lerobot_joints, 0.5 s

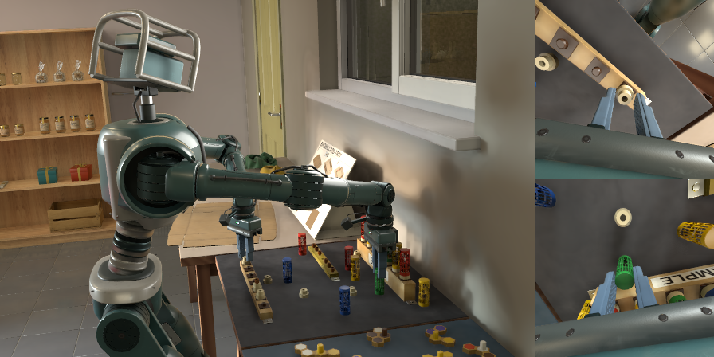R joints 83 12 -102 52 -86 76 -141, 587 -103 62, -1 0 -100, -2 100 0, 25. L joints 72 50 -103 136 62 -80 120, 268 158 46, -1 0 -100, -50 86 0, 27. Torso joints 409. Base. Camera 92 -1508 670, 15 96 -23, 99 -16 -5
{"right_j1.pos": 83.4, "right_j2.pos": 12.0, "right_j3.pos": -102.3, "right_j4.pos": 52.0, "right_j5.pos": -86.5, "right_j6.pos": 75.9, "right_j7.pos": -140.8, "right_grip.pos": 22, "left_j1.pos": 71.8, "left_j2.pos": 49.6, "left_j3.pos": -103.3, "left_j4.pos": 136.2, "left_j5.pos": 62.3, "left_j6.pos": -80.4, "left_j7.pos": 120.5, "left_grip.pos": 25, "t1.pos": 409.4, "forward.pos": 0.0, "left.pos": 0.0, "turn_left.pos": 0.0}

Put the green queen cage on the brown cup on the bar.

{"right_j1.pos": 86.7, "right_j2.pos": 15.7, "right_j3.pos": -101.9, "right_j4.pos": 61.0, "right_j5.pos": -86.5, "right_j6.pos": 77.4, "right_j7.pos": -135.7, "right_grip.pos": 20, "left_j1.pos": 75.2, "left_j2.pos": 50.8, "left_j3.pos": -100.6, "left_j4.pos": 136.8, "left_j5.pos": 67.4, "left_j6.pos": -82.4, "left_j7.pos": 117.4, "left_grip.pos": 25, "t1.pos": 409.6, "forward.pos": -0.2, "left.pos": -0.1, "turn_left.pos": 0.0}
